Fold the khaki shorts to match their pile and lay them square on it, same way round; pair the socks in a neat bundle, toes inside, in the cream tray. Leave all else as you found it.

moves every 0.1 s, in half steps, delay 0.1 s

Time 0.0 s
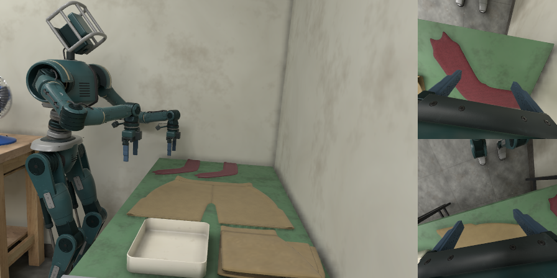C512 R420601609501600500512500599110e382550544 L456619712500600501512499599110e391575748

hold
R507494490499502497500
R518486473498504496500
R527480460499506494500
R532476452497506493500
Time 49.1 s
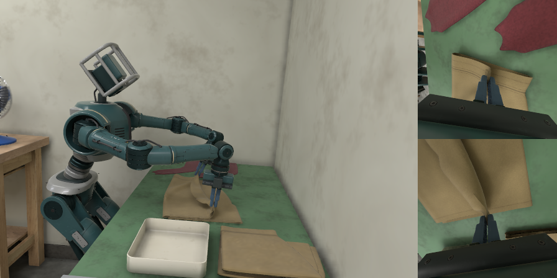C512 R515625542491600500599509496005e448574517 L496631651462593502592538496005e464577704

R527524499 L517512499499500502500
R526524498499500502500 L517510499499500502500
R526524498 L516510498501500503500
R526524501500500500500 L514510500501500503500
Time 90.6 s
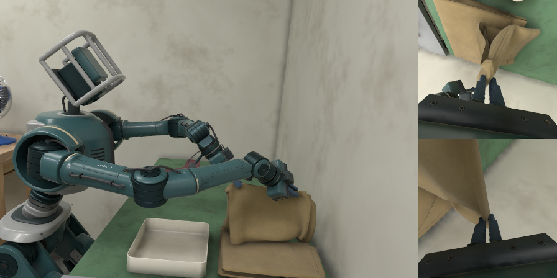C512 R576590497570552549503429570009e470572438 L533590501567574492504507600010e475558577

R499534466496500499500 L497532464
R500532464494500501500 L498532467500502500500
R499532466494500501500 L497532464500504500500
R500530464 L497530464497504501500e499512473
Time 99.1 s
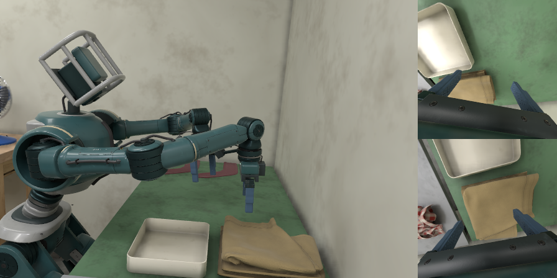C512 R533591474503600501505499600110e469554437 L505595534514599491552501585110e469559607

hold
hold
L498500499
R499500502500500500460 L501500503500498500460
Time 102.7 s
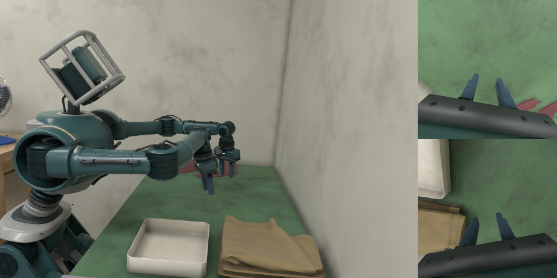C512 R508609539521597512459498591039e474562461 L529614602509598517418498557038e458566626

R487522537503490495500 L512518544501474498500
R487524537502490497500 L511518541501474498500
R488524535501492496500 L511518541501474498500
R488524533501494496500 L512518539501474498500
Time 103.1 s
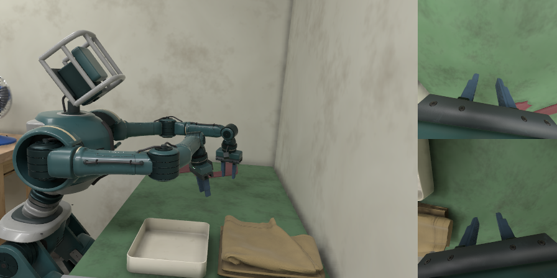C512 R504616549524596515452498588039e474566468 L532618613506598519407498536038e458568625

R489522531501494496500 L510516536501476498500
R489522531502492497500 L508516534500478500500
R491520528502492497500 L508516534500480500500
R492520526501494496500 L509516533501480498500
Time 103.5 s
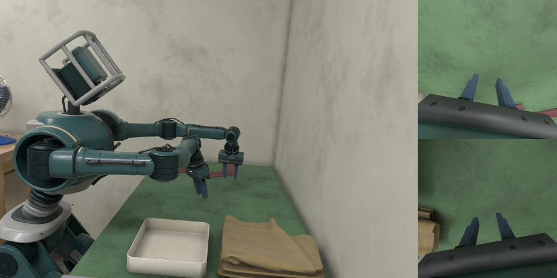C512 R502620556526595517447499585039e473568473 L534622621503598520402499519038e460570624

R492518526499496497500 L507514529501482498500
R491518525501494498500 L505512528501484498500
R494518520502494497500 L507510526501484498500
R493514517 L506510521500486500500
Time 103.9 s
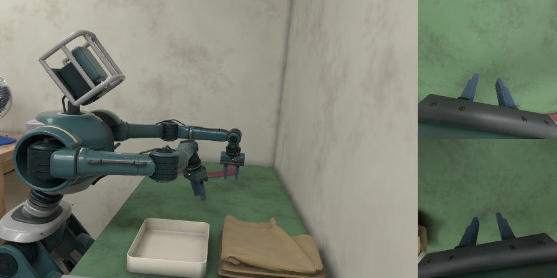C512 R501624561527595518444500583039e473569476 L536625626501598521400499507038e461571622

R495508511 L504506512
L501502506500498500500
hold
R500498500500498500500
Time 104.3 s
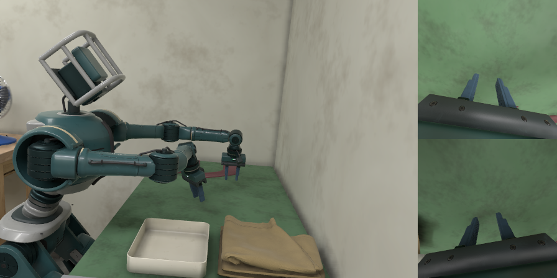C512 R500626563528594519443500582039e472571478 L537626629500598521400500501038e462571620

hold
hold
hold
B500501500
B500504500
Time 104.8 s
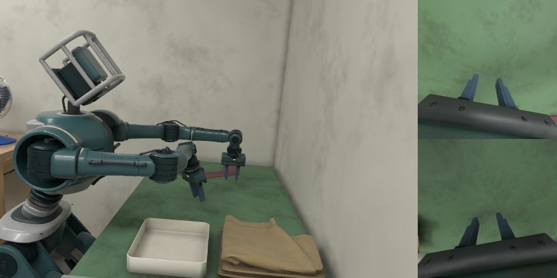C512 R500626563528594519443500582039e472571478 L537626630500598521400500501038e462571621

B500507500
B500510500
B500513499
B500516499
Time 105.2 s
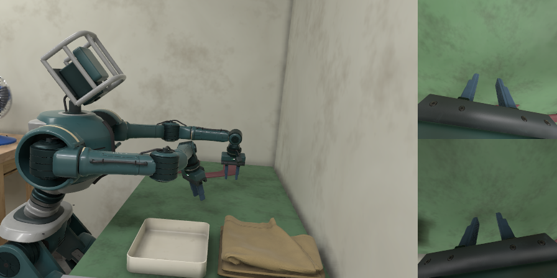C512 R500626566528594519443500582039e472571481 L537626633500598521400500501038e462571623

B500519500
B500521500
B500523499
B500525499
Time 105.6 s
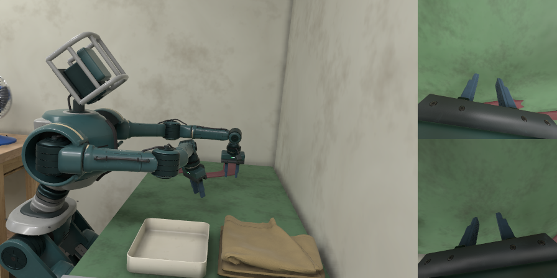C512 R500626575528594519443500582039e473571489 L537626641500598521400500501038e462571631

B501527499
B501530499
B500532499
B500533499
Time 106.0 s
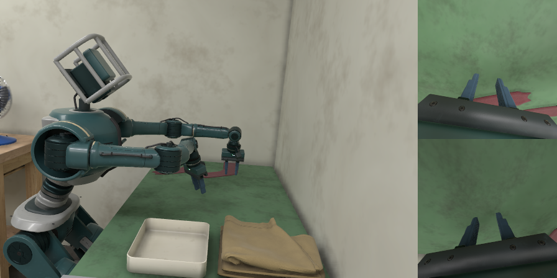C512 R501626587528594519443500582039e473571500 L538626653500598521400500501038e463571643

R500500500 B500534499
B500535499
B500537499
B500538499
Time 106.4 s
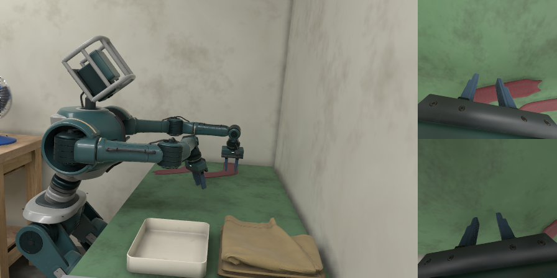C512 R501626601528594519443500582039e473571515 L538626668500598521400500501038e463571657

B501539499
B501540499
L500502500 B500539499
R500500500 B500539499
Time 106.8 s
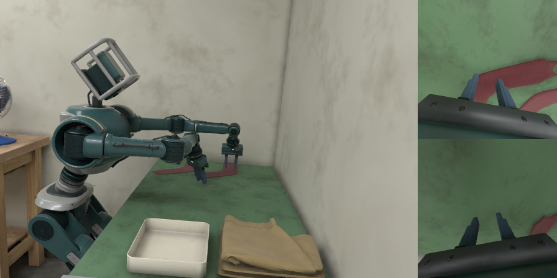C512 R502626618528594519444500583039e473571532 L539626684500598521400500502038e464571674

B500539499
B500539499
B500539499
B501537499
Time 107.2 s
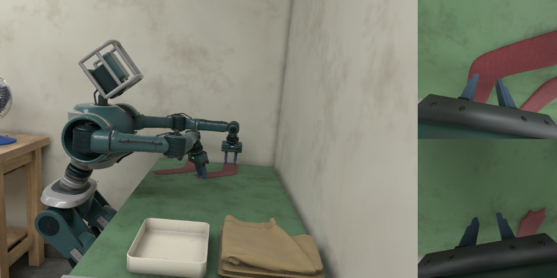C512 R502626637528594519444500583039e474571553 L540626703500598521400500502038e465571695

B501536499
B500535499
B500534499
B500532499
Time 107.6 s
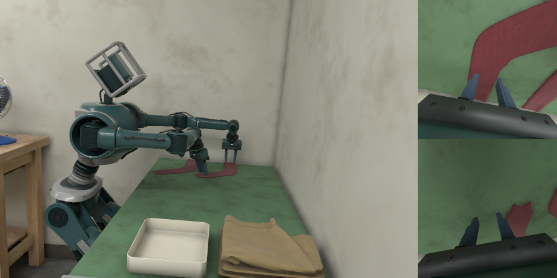C512 R503626652528594519444500583039e474571568 L541626718500598521400500502038e466571711

B500531499
B500529499
B500526499
B500524499
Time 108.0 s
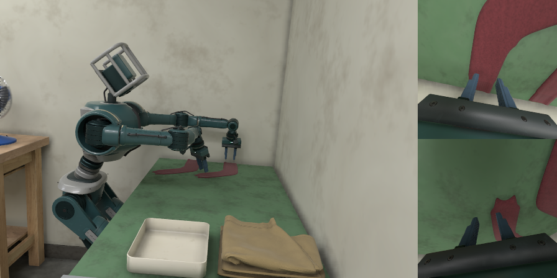C512 R504626665528594519444500583039e474571580 L542626730500598521400500503038e467571723

B500522500
B501520500
B501517500
B500514499
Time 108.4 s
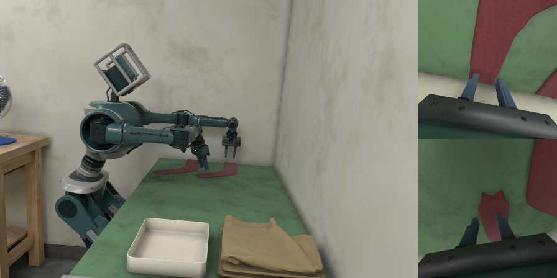C512 R504626673528594518444500583039e475571587 L542626738500598521400500503038e467571730

B500511499
B500508500
B500505500
B500503500
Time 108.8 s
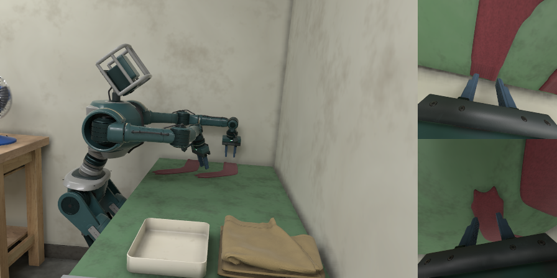C512 R504626677528594518444500583039e475571592 L543626742500598521400500503038e467571735

hold
hold
hold
R500510500 L501512498
R500522500 L504526498
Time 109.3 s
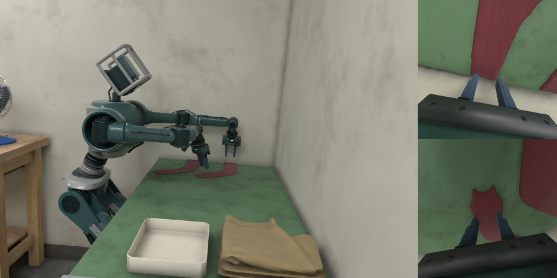C512 R504626677528594519444500583039e475571593 L543626743500598521400500503038e468571736

R501532503500502500500 L507536497500502500500
R501534503 L507538497
R499532502 L505534496
R500526500501502498500 L504530498
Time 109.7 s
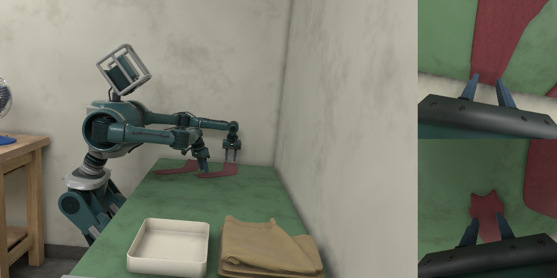C512 R504632678528594518445500584039e475574594 L544633742500598521400499504038e469575734

R500514500 L501516498
hold
R500500500
hold
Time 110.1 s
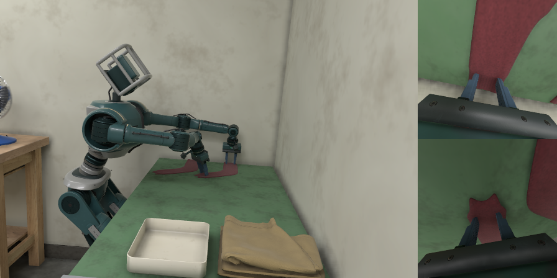C512 R504636678529594519446500584039e474575594 L544637742500598521400500504038e469576733

hold
R500502500 L502502501
R502504501 L502504501
R502504501 L500506500
R502504501 L499506502
